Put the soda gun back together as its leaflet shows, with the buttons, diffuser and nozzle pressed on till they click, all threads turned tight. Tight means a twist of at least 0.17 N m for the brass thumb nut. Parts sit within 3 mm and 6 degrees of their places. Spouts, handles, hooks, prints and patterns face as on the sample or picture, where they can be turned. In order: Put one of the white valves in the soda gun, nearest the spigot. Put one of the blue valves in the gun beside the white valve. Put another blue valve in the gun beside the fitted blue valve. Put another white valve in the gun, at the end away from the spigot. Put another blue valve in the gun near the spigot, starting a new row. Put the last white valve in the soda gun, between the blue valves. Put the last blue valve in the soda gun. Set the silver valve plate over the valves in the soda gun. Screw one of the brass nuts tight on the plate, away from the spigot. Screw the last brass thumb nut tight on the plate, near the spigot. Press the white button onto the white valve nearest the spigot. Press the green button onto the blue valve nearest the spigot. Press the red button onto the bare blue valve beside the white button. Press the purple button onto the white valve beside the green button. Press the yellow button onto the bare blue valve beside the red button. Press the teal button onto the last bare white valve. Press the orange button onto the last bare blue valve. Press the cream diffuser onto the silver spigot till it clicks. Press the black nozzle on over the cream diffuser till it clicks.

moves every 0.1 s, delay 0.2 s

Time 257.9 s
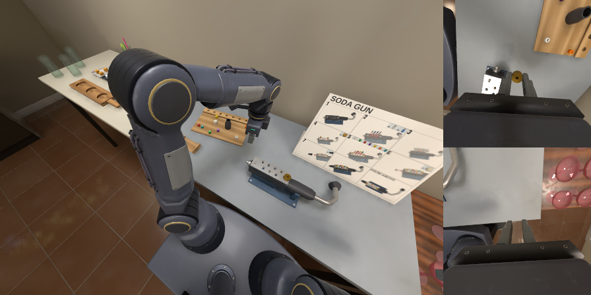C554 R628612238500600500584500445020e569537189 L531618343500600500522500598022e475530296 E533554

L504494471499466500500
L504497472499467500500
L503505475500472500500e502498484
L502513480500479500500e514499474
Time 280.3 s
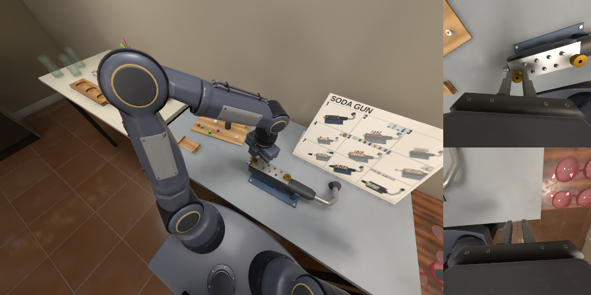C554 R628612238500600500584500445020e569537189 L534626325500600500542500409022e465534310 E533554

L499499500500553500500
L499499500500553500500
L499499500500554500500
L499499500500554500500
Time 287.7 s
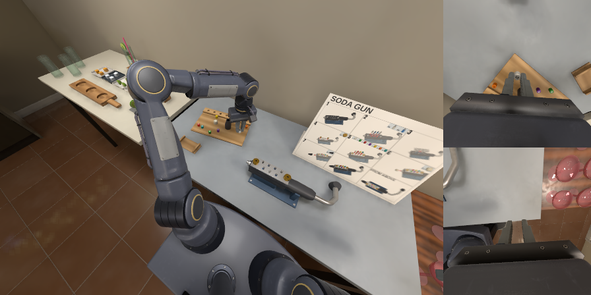C554 R628612238500600500584500445020e569538188 L524628367500600500406500466013e456549333 E533554

L518483456499470500500
L519485454500469500500
L519486454500470500500
L519489455499470500500
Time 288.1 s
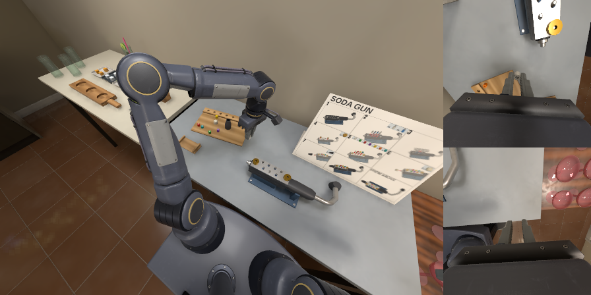C554 R628612238500600500584500445020e569537188 L532621348500600500431500428013e460542325 E533554

L517493458499472500500
L515501464500476500500
L511511473500482500500
L506516484500489500500
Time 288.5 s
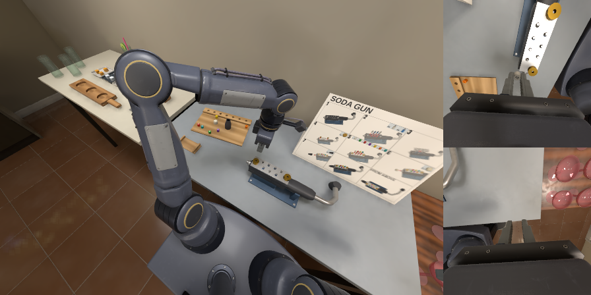C554 R628612238500600500584500445020e569537189 L540618330499600500465500406013e465539321 E533554

L502514492500494499500
L500508497
L499503499
hold
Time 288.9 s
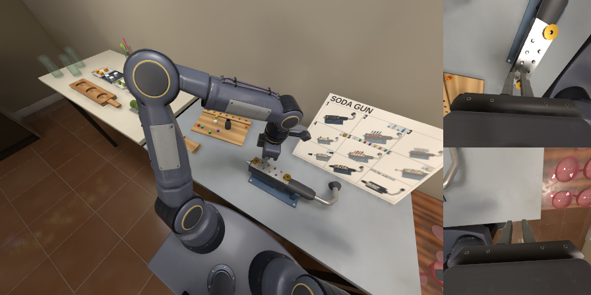C554 R628612238500600500584500445020e569538188 L541624325500600500476500403013e468539321 E533554

hold
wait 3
L498502500
L498505500
L498505499
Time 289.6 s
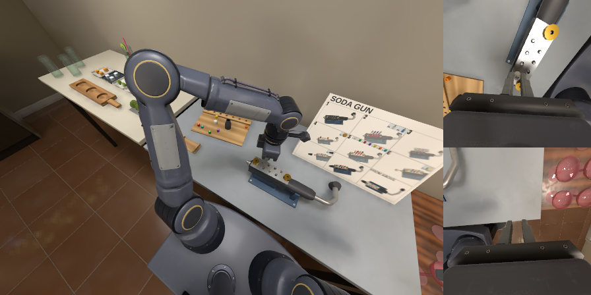C554 R628612238500600500584500445020e569538188 L541624326500600500476500403013e468539321 E533554

L499504499
hold
hold
hold
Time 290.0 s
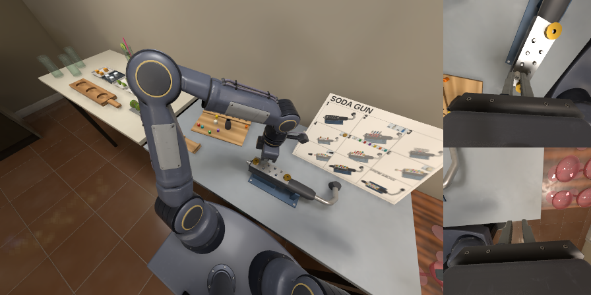C554 R628612238500600500584500445020e569538188 L541626326500600500476500403013e468540322 E533554

L499505499
L499510499e502504507
L499512500e503505508
L499515499
L499516499
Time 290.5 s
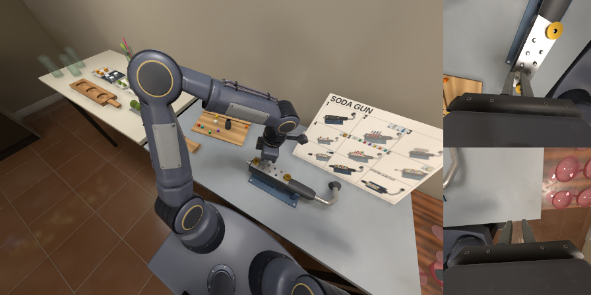C554 R628612238500600500584500445020e569537189 L542627326500600501476501403013e469540323 E533554

hold
hold
L499511500
L499506499
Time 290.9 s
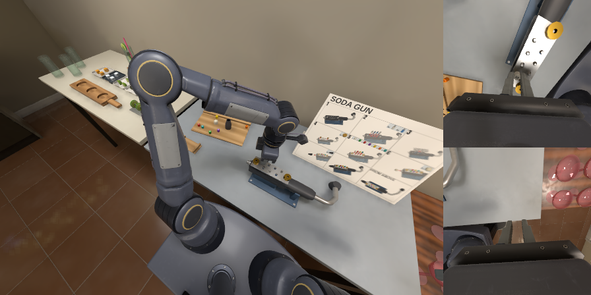C554 R628612238500600500584500445020e569537189 L542627326501600501476501403013e469540323 E533554

L499502499
L499499499
L499498499
hold
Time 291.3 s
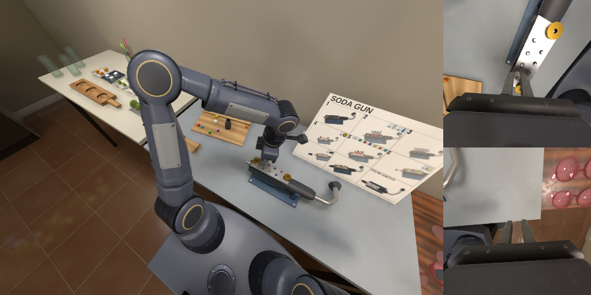C554 R628612238500600500584500445020e569537188 L541627325500600500476500403013e468540323 E533554

hold
L499498499500500500510
L499498499500500500509
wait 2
L499495500
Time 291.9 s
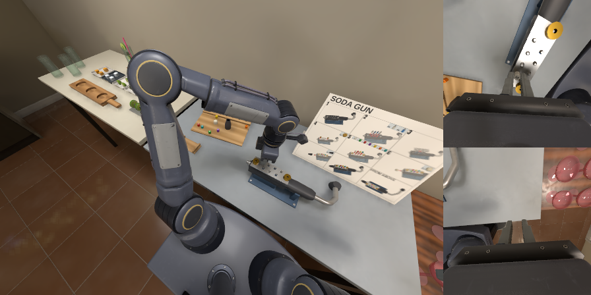C554 R628612238500600500584500445020e569537188 L541627325500600500476500403023e468540323 E533554

L499488500
L495483504500501500500
L488480510500503500500
L479486520500505500500
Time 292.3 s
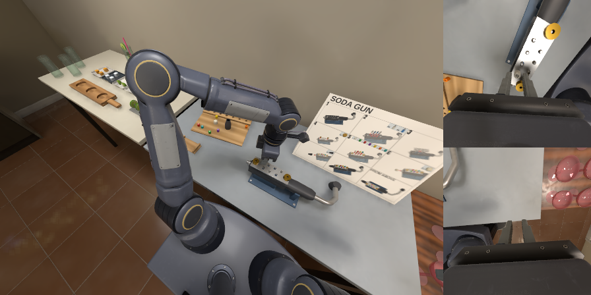C554 R628612238500600500584500445020e569538188 L541623326500600500475500403022e466539321 E533554

L471500528500506500500
L466510533500506500500
L464512535500507500500
L465512536500507500500
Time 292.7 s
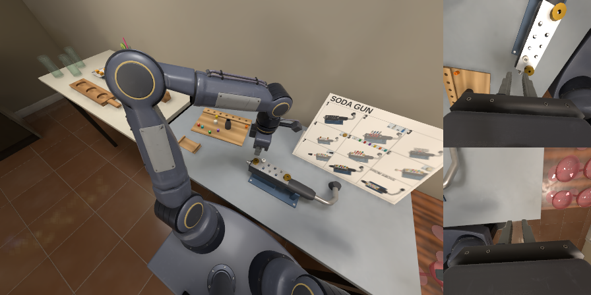C554 R628612238500600500584500445020e569537189 L532620336500600500468500405022e458538318 E533554

L465513536500507500500
L465512535500507500500
L465511534501507500500
L464512535501508501500
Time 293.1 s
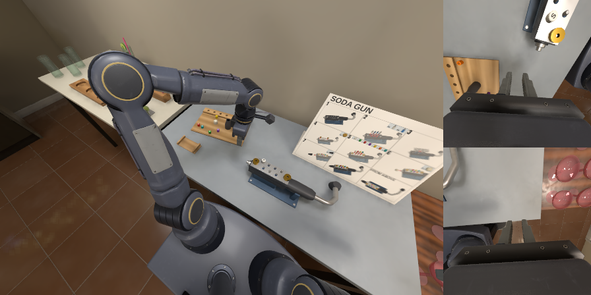C554 R628612238500600500584500445020e569537188 L517626352500600499458499409022e452539317 E533554

L464512535500508501500
L466512535500507500500
L466512534501507500500
L466514533501507500500
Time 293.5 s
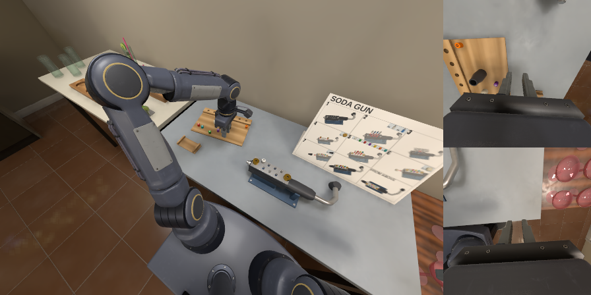C554 R628612238500600500584500445020e569537188 L502631367500600499448499414022e448541320 E533554

L470517530500506500500e491514516
L476521524500504500500
L484523516501502500500
L491520509
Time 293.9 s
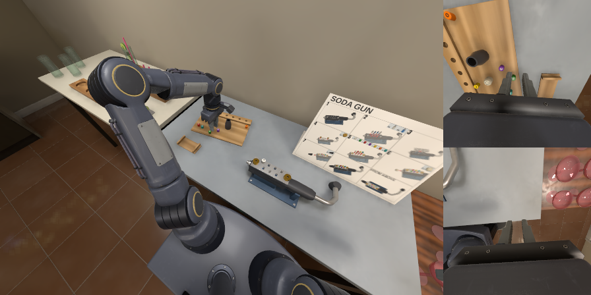C554 R628612238500600500584500445020e569538188 L488638381500600499441499420022e445547326 E533554

L495515504
L497508501
hold
hold
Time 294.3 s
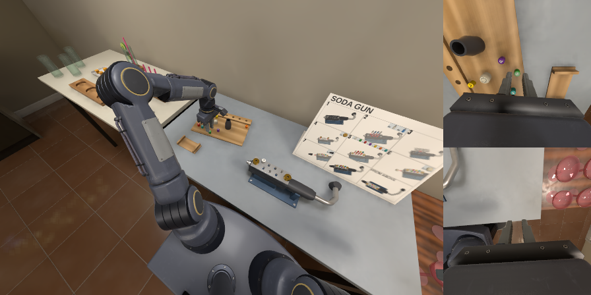C554 R628611238500600500584500445020e569538188 L485646385500600500440500420022e445550329 E533554

hold
hold
hold
L500499499
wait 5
L500504499
L500508499
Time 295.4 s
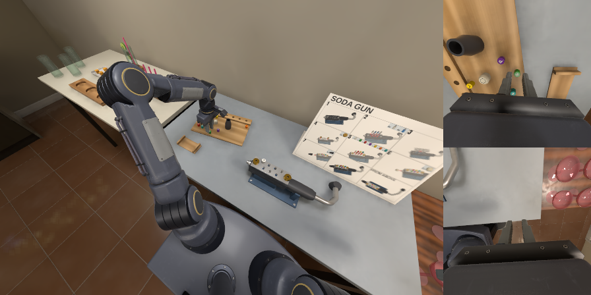C554 R628612238500600500584500445020e569538188 L485646385500600500440500420022e445550329 E533554

L500509499
L499506499
L499503499
hold
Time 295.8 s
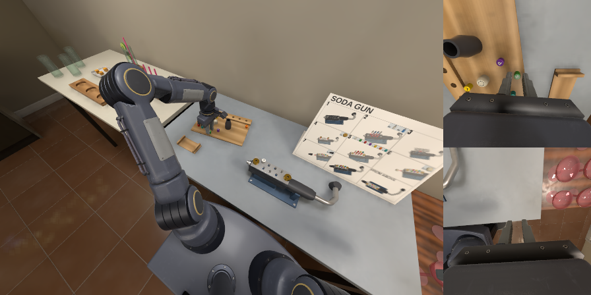C554 R628612238500600500584500445020e569538188 L485650385500600500440500420022e445551331 E533554

hold
hold
L500499499500500500478
hold
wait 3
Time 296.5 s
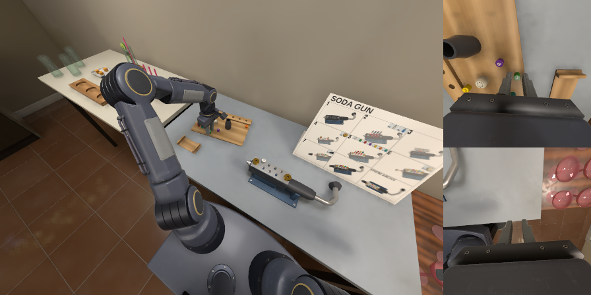C554 R628612238500600500584500445020e569538188 L485650385500600500440500420022e445551331 E533554

hold
L499495499
L500487499
L501474497500501500500
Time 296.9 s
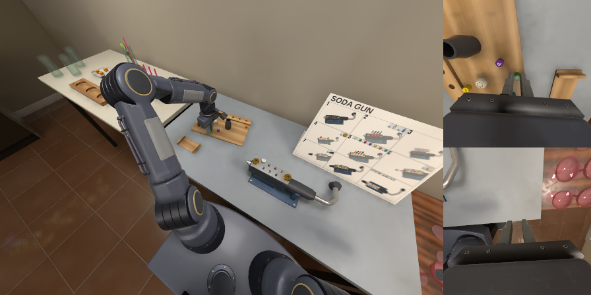C554 R628612238500600500584500445020e569537188 L485649385500600500440500420013e445551331 E533554

L504461494500503500500
L511457487500504500500
L520461477500505500500
L527469467500506500500
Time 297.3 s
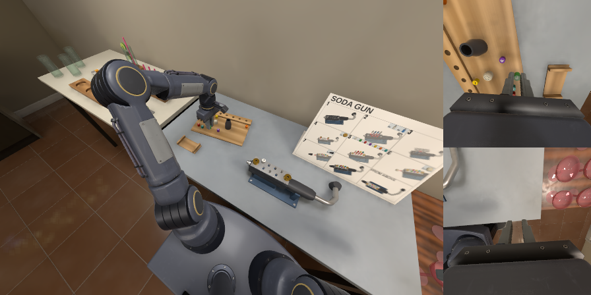C554 R628611238500600500584500445020e569538188 L487635382500600500437500422013e445545324 E533554

L531481462500506500500
L534487459500505500500
L535490459499505500500
L534491459499505500500
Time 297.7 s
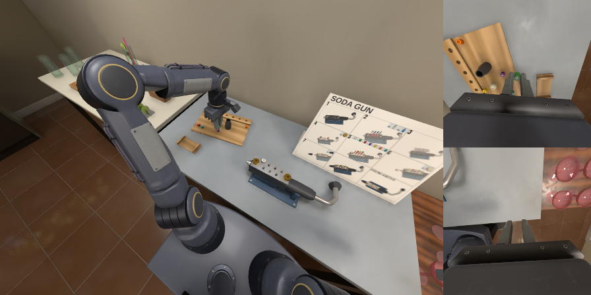C554 R628612238500600500584500445020e569538188 L500625367500600501431500428013e447540316 E533554

L534490458499505500500
L535490458500505499500
L534490459500505499500
L535490459500505500500e510501508
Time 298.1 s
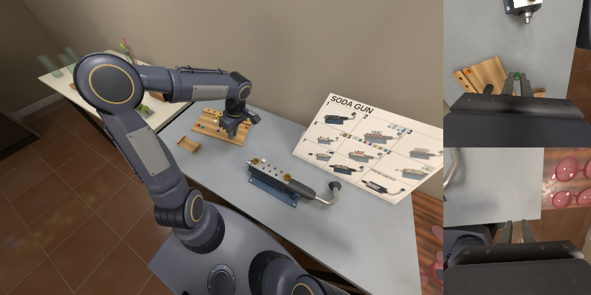C554 R628612238500600500584500445020e569538188 L515621349500600500425500434013e450538313 E533554

L534492459499505500500
L534493459499505500500
L534494460500505499500
L529501466500504499500
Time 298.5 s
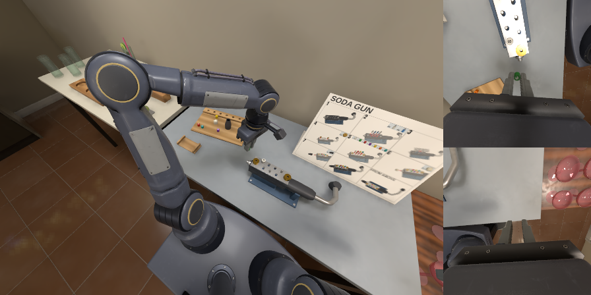C554 R628612238500600500584500445020e569538188 L531618331499600500420499439013e457538317 E533554

L520511475
L513516483499501500500
L506514492
L502509497
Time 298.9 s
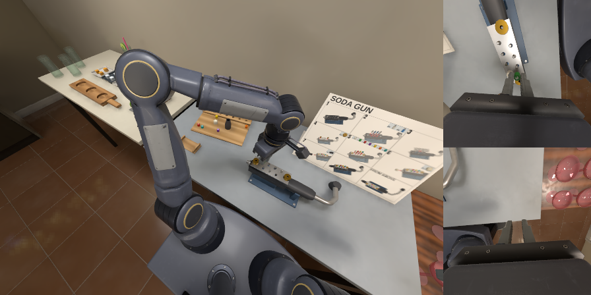C554 R628612238500600500584500445020e569538188 L540621319499600500418500443013e466540322 E533554

hold
hold
hold
hold
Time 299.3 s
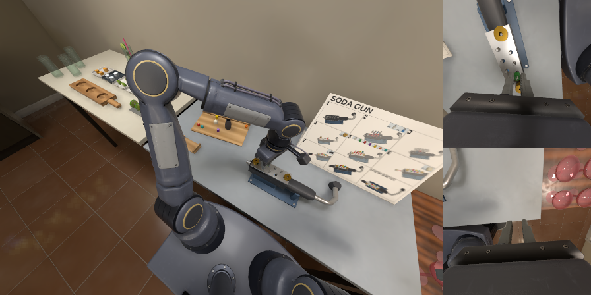C554 R628612238500600500584500445020e569538188 L541624319500600500418499443013e467541323 E533554

hold
L498500500
hold
L498500500
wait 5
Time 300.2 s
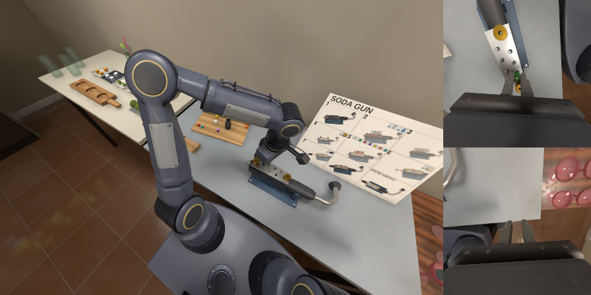C554 R628612238500600500584500445020e569538188 L541624319500600500418499443013e467541323 E533554

L499501499
L500503499
L500504499
L499503499
L499502499
hold
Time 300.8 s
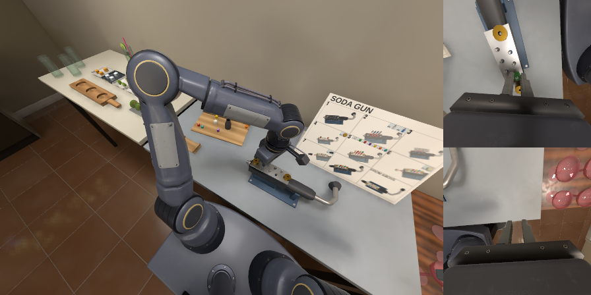C554 R628612238500600500584500445020e569538188 L541625319500600500418499443013e468541324 E533554

hold
hold
L499504499
L499509499
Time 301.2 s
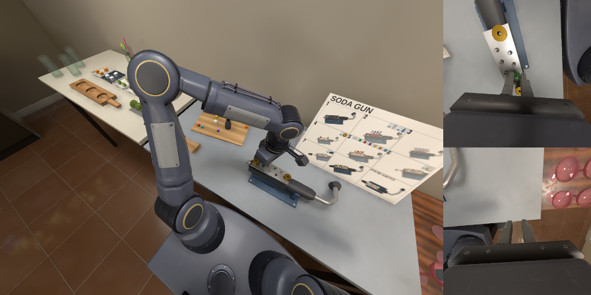C554 R628612238500600500584500445020e569538188 L541626319500600500418499443013e468541324 E533554

L499511500
L499514500
L499514499
hold
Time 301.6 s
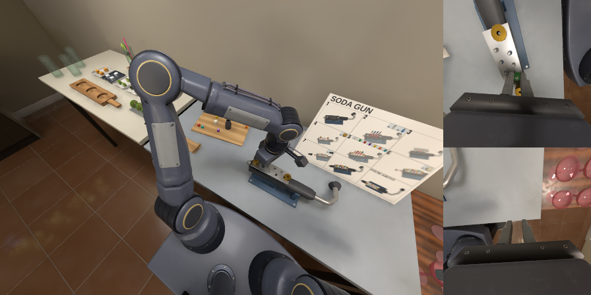C554 R628612238500600500584500445020e569537189 L542627319500600500418500443014e469541325 E533554

hold
L499509499
L499504499
L499501499
L499498499
hold
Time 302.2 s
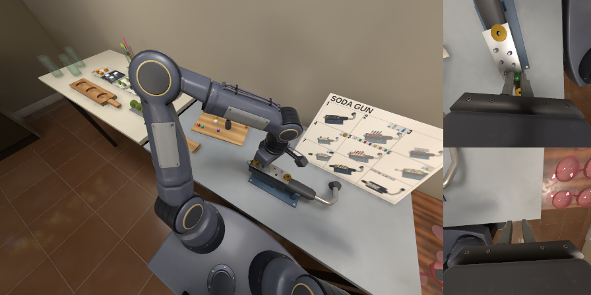C554 R628612238500600500584500445020e569538188 L541627319500600500418500443013e468541324 E533554

hold
L499498499500500500510
L499498499500500500509
hold
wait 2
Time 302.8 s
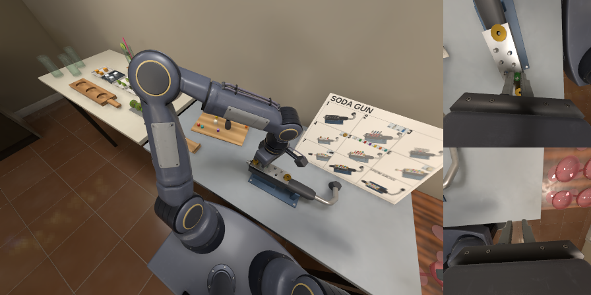C554 R628611238500600500584500445020e569538188 L541627318500600500418500443014e468541324 E533554

hold
L499498500
L499492500
L498484501
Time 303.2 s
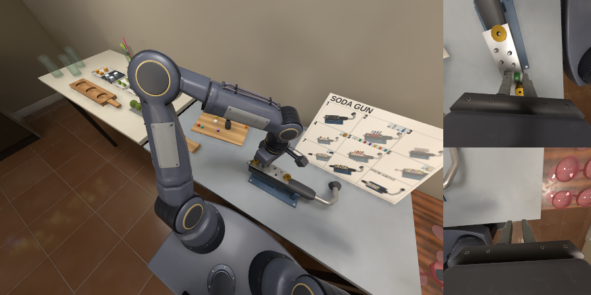C554 R628612238500600500584500445020e569538188 L541626318500600500418500443022e468541324 E533554

L492480508
L483480517500498500500
L474491527500496500500
L467504534500495500500
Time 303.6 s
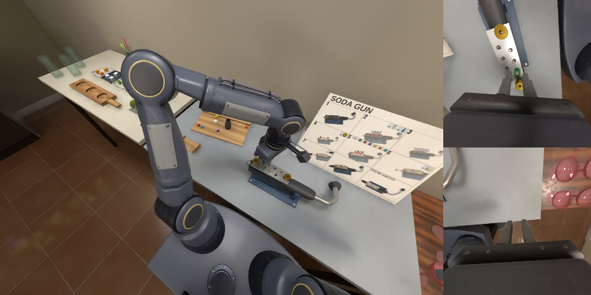C554 R628612238500600500584500445020e569537189 L539620321500600500418500442022e462539320 E533554

L464509537500495500500
L464509538501495500500
L465510537501495500500
L464510537500495500500
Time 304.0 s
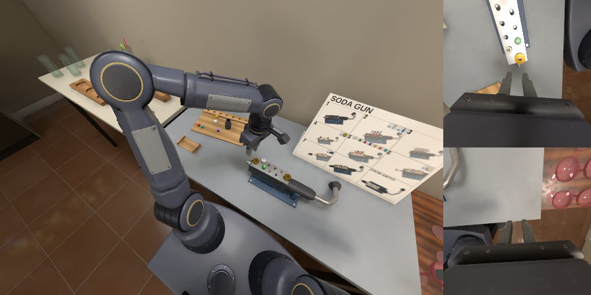C554 R628612238500600500584500445020e569537188 L525621336500600499423500437022e453538315 E533554

L465509537500495500500
L464509537500495500500
L465509537501495500500e491505505
L466509537501495500500
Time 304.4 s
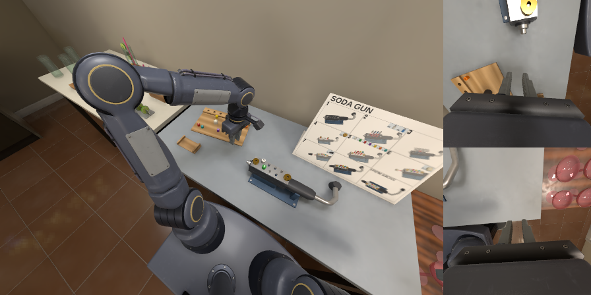C554 R628612238500600500584500445020e569538188 L510625353500600499428500431022e449538313 E533554

L465509538501495501500
L464509537500495501500
L464509537500495500500
L464509538501495500500
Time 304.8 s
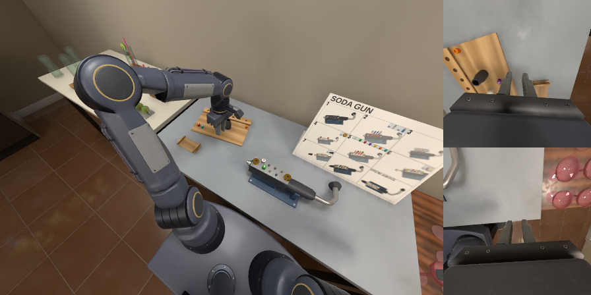C554 R628612238500600500584500445020e569538188 L496629369500600500433500426022e446541318 E533554

L465510537501495500500
L467510535500495500500
L468512534500495500500
L471516530501496500500
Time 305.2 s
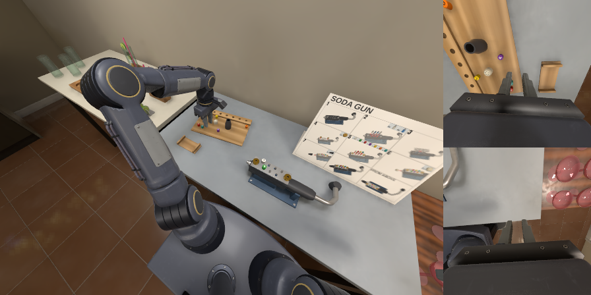C554 R628612238500600500584500445020e569538188 L480634386500600500439500421022e443547325 E533554

L479520522501497500500
L487522513
L493518507
L496512503
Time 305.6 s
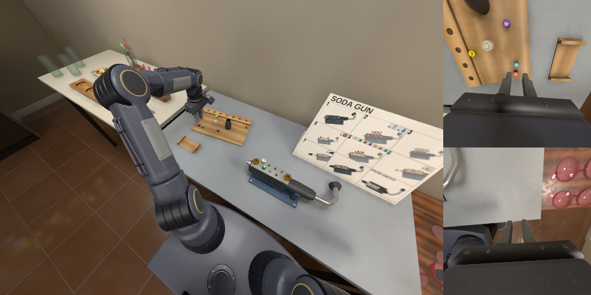C554 R628612238500600500584500445020e569538188 L470642398500600499443500418022e441553332 E533554

L498506500
hold
hold
hold
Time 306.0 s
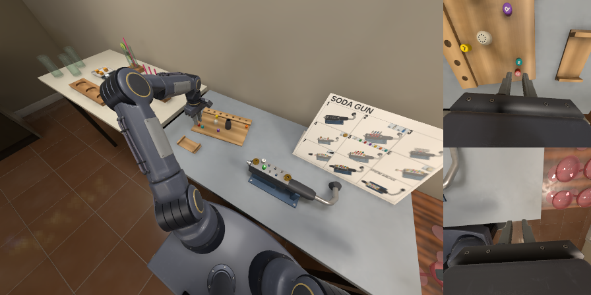C554 R628612238500600500584500445020e569538188 L468647400500600500443500418022e441555334 E533554

hold
hold
L501498498
hold
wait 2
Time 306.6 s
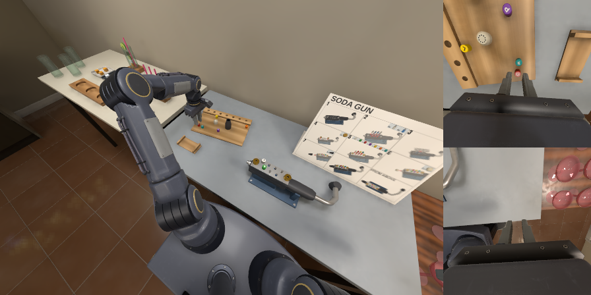C554 R628612238500600500584500445020e569537188 L468646399500600500443500418022e441555334 E533554

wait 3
L500504499
L500508499
L499509498
L499507498
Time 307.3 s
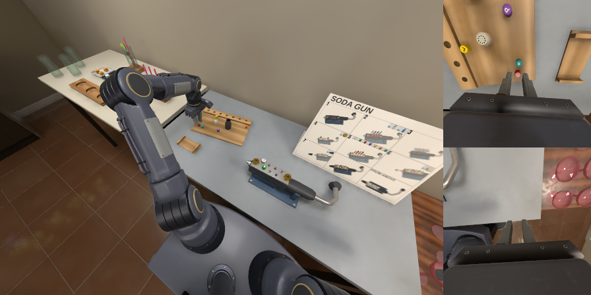C554 R628612238500600500584500445020e569537188 L468648399500600500443500418022e441555334 E533554

hold
hold
hold
L499499499500500500478
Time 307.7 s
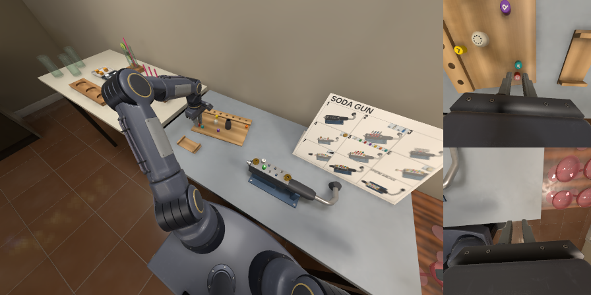C554 R628612238500600500584500445020e569538188 L468650399500600500443500418022e441556335 E533554

hold
L500500499
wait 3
L499494499
L500486499
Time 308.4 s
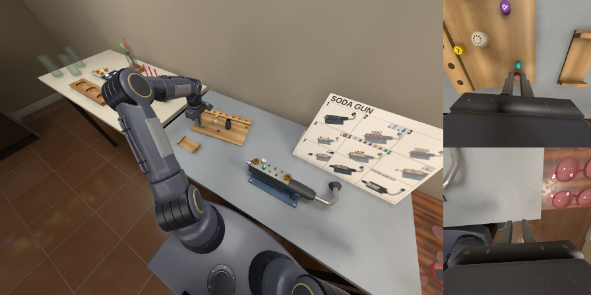C554 R628612238500600500584500445020e569538188 L468650399500600500443500418013e441556335 E533554

L502474498500499500500
L505461495500497500500
L512456487500496500500
L521462478500495500500
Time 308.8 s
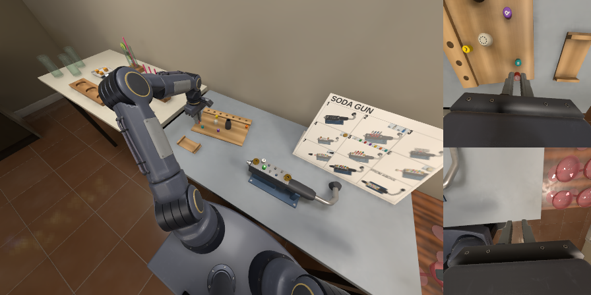C554 R628612238500600500584500445020e569537188 L469640398500600500445500416013e442552331 E533554

L529471470500494500500
L535482465500494500500
L538489463500495500500
L538492463500495500500e504491487
